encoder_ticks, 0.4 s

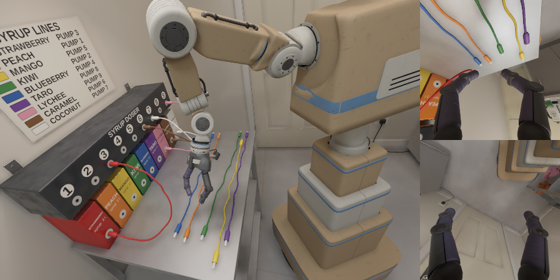R joints -14 138 25 135 -55 32 73, 271 -345 285, 0 0 -100, 0 100 0, 126, tips 0 -74 146, 0 74 147. L joints 18 123 -88 133 -42 -30 134, -51 619 125, -31 39 -87, -83 -55 4, 42, tips 0 29 146, 0 -29 146. Torso joints 539. Base. Camera -477 569 609, 82 -8 -57, -25 -94 -22
1883,3619,2331,3588,1423,2411,2880,126,0,-74,146,0,74,147,2258,3452,1044,3561,1571,1707,3578,42,0,29,146,0,-29,146,539,0,0,2048

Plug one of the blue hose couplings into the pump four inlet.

1881,3620,2332,3587,1423,2411,2881,126,0,-74,146,0,74,147,2253,3284,947,3379,1595,1716,3716,42,0,29,145,0,-29,147,539,0,0,2048
